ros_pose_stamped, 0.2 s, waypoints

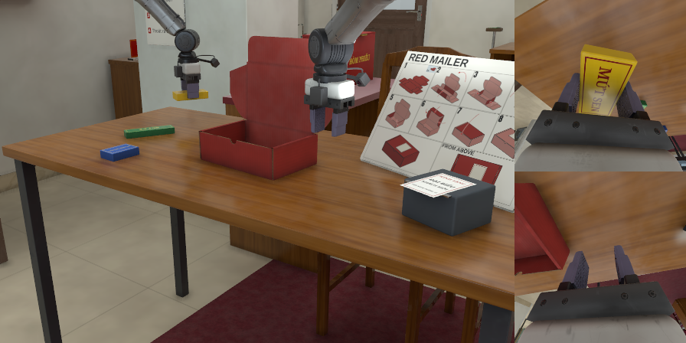R 278 -303 931, 0 0 -100, 25 -97 0, 43. L 322 474 892, 0 1 -100, -17 -99 -1, 57. Base. Camera -450 -1162 1208, 51 80 -32, 84 -54 -1
right_pose: {position: {x: 0.2782, y: -0.3030, z: 0.9314}, orientation: {x: -0.992, y: -0.125, z: -0.001, w: 0.000}}
right_gripper: {position: 0.0435}
left_pose: {position: {x: 0.3219, y: 0.4737, z: 0.8922}, orientation: {x: -0.997, y: 0.083, z: 0.000, w: 0.003}}
left_gripper: {position: 0.0573}
base: {forward: 0.0000, left: 0.0000, turn_left: 0.000}

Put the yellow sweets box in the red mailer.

right_pose: {position: {x: 0.2783, y: -0.3034, z: 0.9317}, orientation: {x: -0.992, y: -0.125, z: -0.001, w: 0.000}}
left_pose: {position: {x: 0.3052, y: 0.4360, z: 0.9182}, orientation: {x: -0.998, y: 0.070, z: 0.001, w: -0.001}}
left_gripper: {position: 0.0547}
